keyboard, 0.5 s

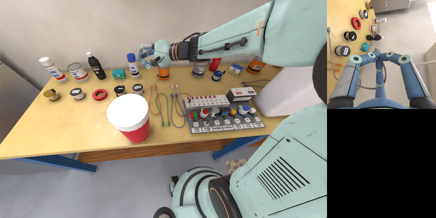R -95 257 469, -86 30 41, 3 -78 63, 4, tips 0 -15 147, 6 0 140, -9 -1 141. Base. Head -5 55. Camera 639, 0 82 58, 100 0 0

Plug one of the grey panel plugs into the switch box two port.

> d125 f73 w4 i12 q8 l22 x1
